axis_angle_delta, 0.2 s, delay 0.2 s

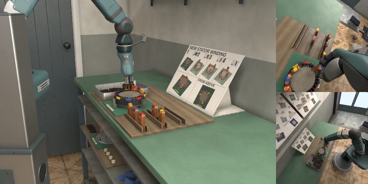R 285 -397 162, 60 3 -80, -80 -5 -60, 7, tips 15 35 124, 23 57 125, 6 57 125. Base. Camera -871 -470 462, 96 3 -29, 3 -100 -1

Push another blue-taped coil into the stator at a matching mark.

position: 0.1 0.4 -1.4; rotation: 0.09 0.04 -1.00 4.4; gripper: 0.0; thumb: 0.0 0.7 -0.2; index: -0.1 -0.4 -0.1; middle: -0.1 -0.4 -0.1
base: 0.0 0.0 0.0
